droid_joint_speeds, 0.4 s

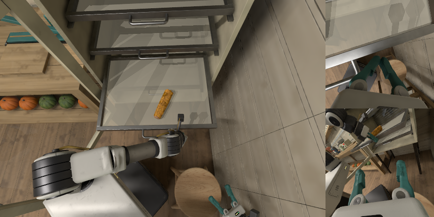R joints 55 44 14 103 -124 -92 -129, 416 -277 869, 27 95 -14, 91 -30 -29, 72. L joints -46 21 -17 107 -20 34 -121, 483 -9 866, 43 9 -90, 22 -97 1, 0. Torso joints 514. Camera 334 -84 1583, 24 28 -93, 70 -71 -4

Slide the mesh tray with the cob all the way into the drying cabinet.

[-0.01, 0.00, 0.00, 0.00, 0.00, 0.01, 0.01, 0.00, 0.20, 0.15, -0.07, -0.13, -0.07, -0.12, -0.04, 1.00, 0.000]
